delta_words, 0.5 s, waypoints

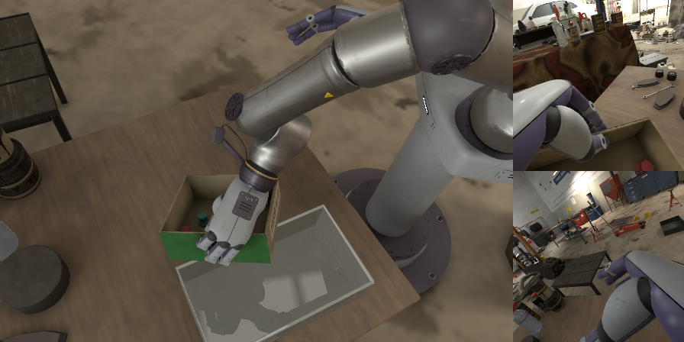R 151 550 672, -76 45 -47, -51 4 86, 106, tips 16 -12 136, 28 115 137, 6 116 138, -18 116 134. L -44 694 309, -40 92 0, 18 8 98, 0, tips 15 -43 136, 23 -57 137, 6 -59 138, -13 -61 132. Camera 933, 6 83 56, 100 -7 0

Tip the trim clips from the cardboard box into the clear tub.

R tipaway 0 L right 46 up 35 near 58 tipnear 7 cw 14 tipright 15 open 1t509464481i499517492m500514493r500502500
